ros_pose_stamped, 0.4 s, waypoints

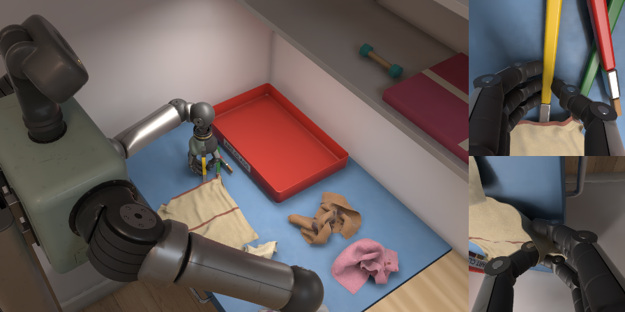R 331 6 32, 24 53 -81, -97 14 -20, 0, tips 0 -4 142, 23 -8 143, 0 9 150, -23 -7 143. L 548 268 20, -1 1 -100, 85 -53 -1, 9, tips 0 14 145, 23 -13 146, 0 -13 147, -23 -12 147. Base. Camera -92 -763 1349, 41 55 -73, 81 -59 1
right_pose: {position: {x: 0.3307, y: 0.0055, z: 0.0320}, orientation: {x: -0.646, y: 0.699, z: 0.120, w: 0.283}}
right_gripper: {position: 0.0000}
right_thumb: {thumb_x: 0.0000, thumb_y: -0.0035, thumb_z: 0.1423}
right_index: {index_x: 0.0230, index_y: -0.0079, index_z: 0.1431}
right_middle: {middle_x: 0.0000, middle_y: 0.0094, middle_z: 0.1504}
right_ring: {ring_x: -0.0230, ring_y: -0.0067, ring_z: 0.1429}
left_pose: {position: {x: 0.5480, y: 0.2677, z: 0.0197}, orientation: {x: -0.874, y: -0.486, z: 0.004, w: 0.005}}
left_gripper: {position: 0.0087}
left_thumb: {thumb_x: 0.0000, thumb_y: 0.0139, thumb_z: 0.1449}
left_index: {index_x: 0.0230, index_y: -0.0128, index_z: 0.1460}
left_middle: {middle_x: 0.0000, middle_y: -0.0125, middle_z: 0.1468}
left_ring: {ring_x: -0.0230, ring_y: -0.0125, ring_z: 0.1466}
base: {forward: 0.0000, left: 0.0000, turn_left: 0.000}

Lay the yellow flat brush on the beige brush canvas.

right_pose: {position: {x: 0.3306, y: 0.0057, z: 0.0320}, orientation: {x: -0.646, y: 0.699, z: 0.120, w: 0.283}}
right_thumb: {thumb_x: 0.0000, thumb_y: 0.0066, thumb_z: 0.1372}
right_index: {index_x: 0.0230, index_y: -0.0080, index_z: 0.1431}
right_middle: {middle_x: 0.0000, middle_y: -0.0084, middle_z: 0.1426}
right_ring: {ring_x: -0.0230, ring_y: -0.0070, ring_z: 0.1427}
left_pose: {position: {x: 0.5324, y: 0.3194, z: 0.0303}, orientation: {x: -0.860, y: -0.510, z: 0.003, w: 0.005}}
left_gripper: {position: 0.0000}
left_thumb: {thumb_x: 0.0000, thumb_y: 0.0052, thumb_z: 0.1418}
left_index: {index_x: 0.0230, index_y: -0.0093, index_z: 0.1452}
left_middle: {middle_x: 0.0000, middle_y: -0.0077, middle_z: 0.1453}
left_ring: {ring_x: -0.0230, ring_y: -0.0078, ring_z: 0.1451}
